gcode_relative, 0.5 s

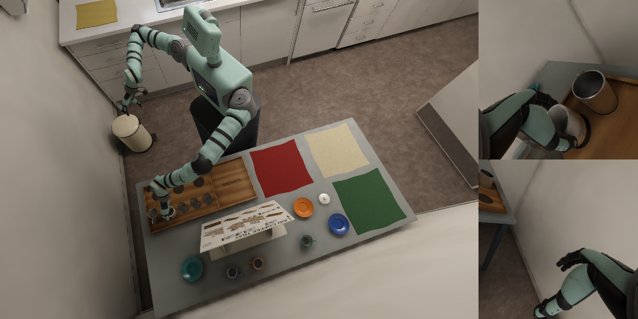R 399 -294 1061, 0 1 -100, 100 0 0, 72, tips 13 -3 105, 18 81 105, 3 82 106. L 594 256 902, 0 0 -100, -57 -82 0, 50, tips 13 -9 105, 18 -71 105, 4 -72 105. Base. Camera 431 667 2066, -25 -31 -92, -75 66 -2

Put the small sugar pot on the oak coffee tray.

T1 G91 G1 X0.0 Y0.0 Z0.0 A0.0 B0.0 C0.0 S72.1
T2 G91 G1 X2.0 Y-0.1 Z-5.3 A0.0 B0.0 C0.0 S35.3
